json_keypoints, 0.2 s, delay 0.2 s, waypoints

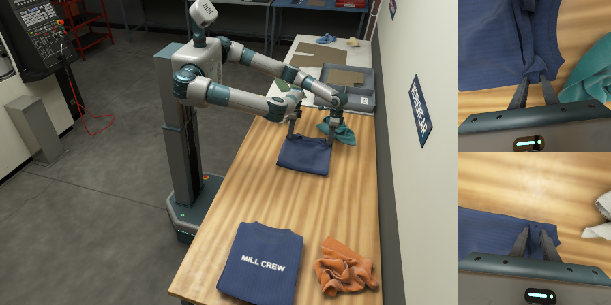R 543 138 871, 0 -6 -100, -1 100 -6, 33. L 768 138 871, 0 -6 -100, -2 100 -6, 32. Base. Camera 710 -1369 1941, -27 72 -63, 94 34 -2
{"right": {"points": [542.9, 145.0, 990.3, 543.3, 111.3, 872.1, 542.6, 164.1, 868.9]}, "left": {"points": [768.0, 145.6, 990.8, 767.8, 164.1, 869.4, 768.9, 111.8, 872.7]}, "base": [0.0, 0.0, 0.000]}

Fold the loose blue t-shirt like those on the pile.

{"right": {"points": [544.0, 121.9, 997.3, 543.9, 102.6, 877.7, 543.5, 135.5, 877.0]}, "left": {"points": [767.3, 116.9, 998.7, 767.1, 132.6, 878.3, 767.8, 95.2, 879.2]}}
